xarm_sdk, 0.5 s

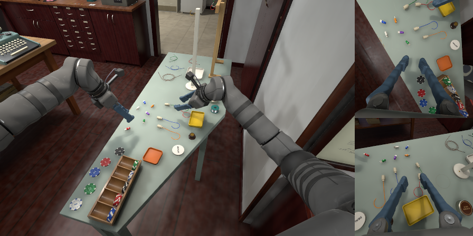R 695 -265 84, 64 35 -68, 63 -74 22, 37. L 667 -22 117, 11 -39 -91, -96 -29 1, 31. Camera 97 -28 629, 67 -24 -71, -35 -94 0
right.set_servo_cartesian([695.4, -264.8, 84.3, 162.3, -44.2, 53.1])
right.set_gripper_position(254)
left.set_servo_cartesian([666.6, -21.6, 116.9, 179.2, -24.0, -72.7])
left.set_gripper_position(210)

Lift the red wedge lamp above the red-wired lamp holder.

right.set_servo_cartesian([748.2, -267.9, 56.4, 179.6, -35.0, 32.3])
left.set_servo_cartesian([700.9, -23.2, 54.4, 179.8, -15.0, -76.8])
